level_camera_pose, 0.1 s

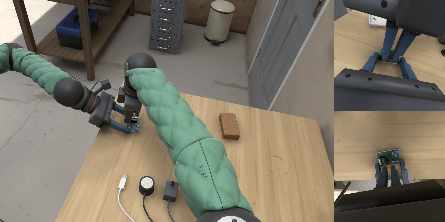R -59 646 591, -17 99 3, 2 3 -100, 10. L -59 670 589, 84 54 -3, -3 0 -100, 59. Camera 686, 8 71 70, 99 -11 0
R485662398483599503502503400010 L485667397584554497497500400059

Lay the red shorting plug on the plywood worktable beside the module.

R485663398483598501497500400010 L485667397584554497497500400049
